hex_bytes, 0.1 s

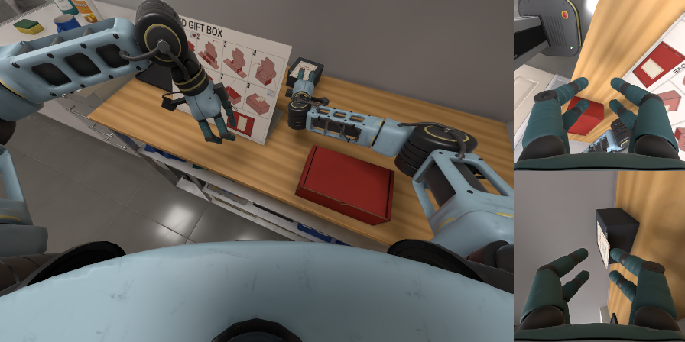R 174 415 587, 23 19 95, -10 98 -18, 29, tips 19 -23 131, 19 23 131, -19 23 131, -19 -23 131. L -81 346 294, 26 96 0, -3 1 100, 30, tips 19 23 131, 19 -23 131, -19 -23 131, -19 23 131. Base. Head 0 63. Camera 1359, 0 89 46, 100 0 0

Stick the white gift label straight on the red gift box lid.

7E384A8828748007E2BC5800800800800800800800800800800800800800800800800800800BC7800800800800800800800800800800800800800800800800800
